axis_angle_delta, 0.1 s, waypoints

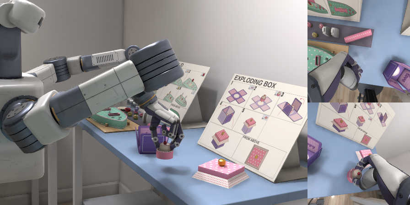R 481 -133 80, -1 0 -100, 91 -41 -1, 28, tips 15 25 124, 24 67 125, 6 68 125, -10 40 61, -21 40 55. L 550 252 111, -46 -61 -64, -52 -40 75, 0, tips 21 -44 81, 18 -47 124, 6 -44 74, -10 -40 66, -22 -38 59. Base. Camera -92 -1220 434, 43 88 -18, 90 -43 4

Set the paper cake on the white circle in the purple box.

right position: 0.2 1.4 4.0; rotation: 0.00 0.00 1.00 6.5; gripper: 1.4; thumb: 0.0 0.5 -0.1; index: 0.0 -0.3 0.0; middle: 0.0 -0.3 -0.1; ring: 0.0 0.0 -0.3; little: 0.0 0.0 -0.2
left position: -0.1 0.0 0.0; thumb: 0.1 -0.1 0.0; index: 0.0 0.0 0.0; middle: 0.0 0.0 0.1; ring: 0.0 0.0 0.0; little: 0.0 0.0 0.0
base: 0.0 0.0 0.0
